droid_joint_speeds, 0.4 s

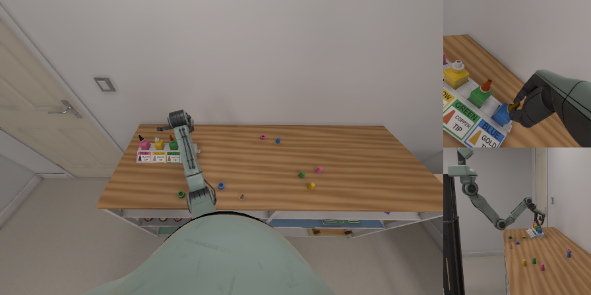R joints -24 32 98 -9 -94 11, 685 258 134, 0 0 -100, 99 16 0, 6, tips 19 39 148, 21 74 150, 9 54 76, -13 51 67. Torso joints 663. Base. Head 5 50. Camera 107 6 758, 64 5 -77, 8 -100 0

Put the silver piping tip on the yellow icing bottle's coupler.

[0.00, 0.02, 0.02, 0.00, -0.04, -0.01, 0.80, 0.000, -0.032, 0.000, -0.005, 0.030, 0.000, 0.000, -0.006, 0.020, 0.000, -0.003, 0.018, 0.000, 0.000, 0.000, 0.000, 0.00, 0.00]
